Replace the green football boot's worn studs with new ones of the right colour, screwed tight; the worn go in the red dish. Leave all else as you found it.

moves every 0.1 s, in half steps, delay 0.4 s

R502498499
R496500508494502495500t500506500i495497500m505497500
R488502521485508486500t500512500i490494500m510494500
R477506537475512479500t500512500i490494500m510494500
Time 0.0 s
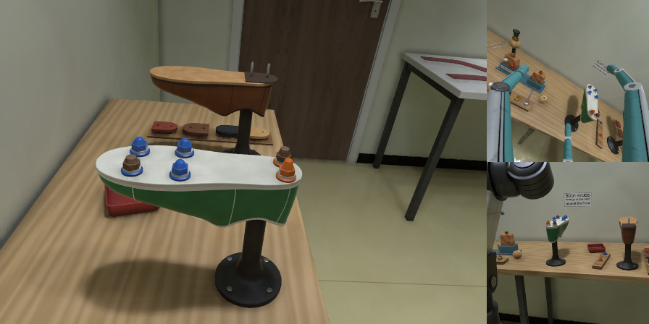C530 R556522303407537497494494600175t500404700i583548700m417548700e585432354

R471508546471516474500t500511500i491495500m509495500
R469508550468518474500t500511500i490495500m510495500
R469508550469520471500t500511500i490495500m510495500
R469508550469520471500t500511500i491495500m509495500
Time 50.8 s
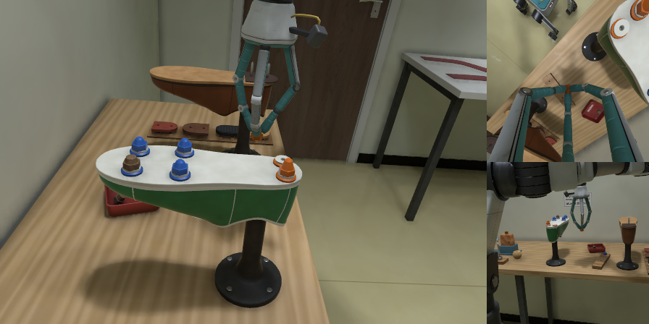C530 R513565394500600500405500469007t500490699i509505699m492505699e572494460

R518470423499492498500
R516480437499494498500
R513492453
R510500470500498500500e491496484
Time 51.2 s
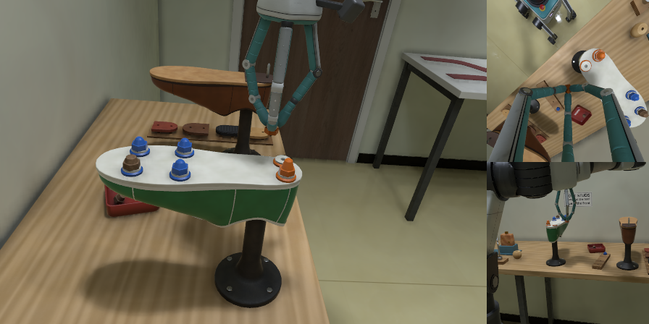C530 R517553374500600501408500461007t500490699i509505699m492505699e562488448

R505502484i486492494m513494495e498498497
Re500500500
hold
R503498498
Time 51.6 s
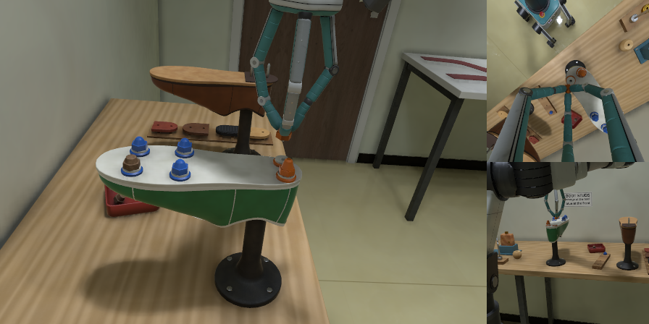C530 R519550364501600501409501458007t500490699i509505699m492505699e559487443

hold
hold
hold
R503504498
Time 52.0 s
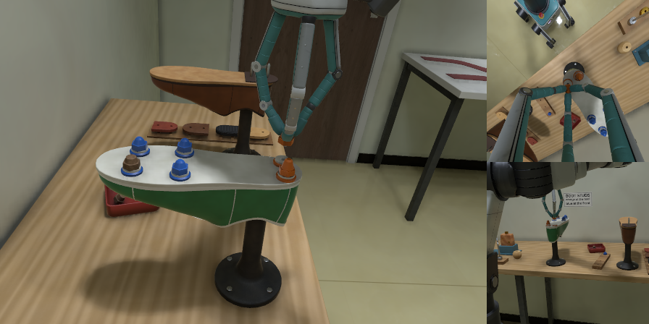C530 R520551362501600500409501458007t500490699i509506699m492505699e558486442

R503512498
R504518499
R504518499500500503500
R503516498
R503512498
R503510498
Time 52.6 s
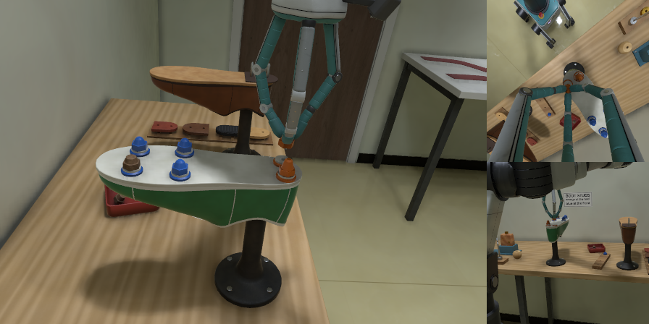C530 R520553362501600500409501458007t500490699i509506699m492505699e558487442

R502506499
R502506499
R502504499500502500500
R503502498500514500500t500510496i485492493m515493494
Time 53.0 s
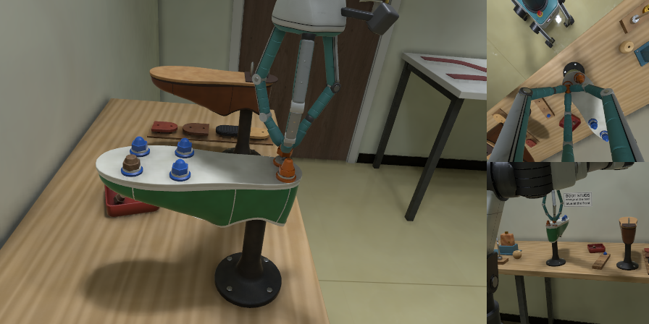C530 R520556362499600500409500458007t500490699i509506699m492505699e558488442

R503502498500530500500t500512495i483490492m517492493
R503502498500542500500t500514495i481489492m519491492
R503502498500550500500i480489491m520490491e504496505
R503502498500576500500t500514495
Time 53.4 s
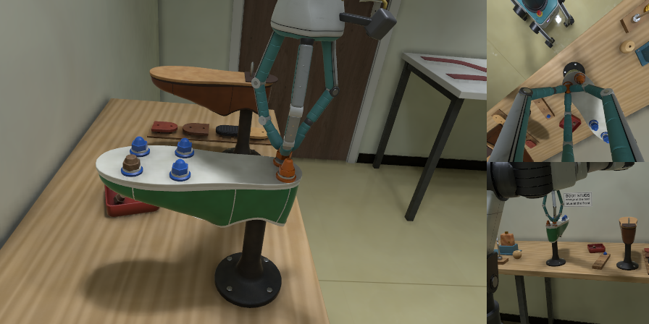C530 R520557363499600500409500459007t500490699i509505699m491505699e558489443

R503502498500604500500i480490491m519489491
R503502498500624500500
R502502499500632500500e503494500
R502502499500634500500i479491492m519488492
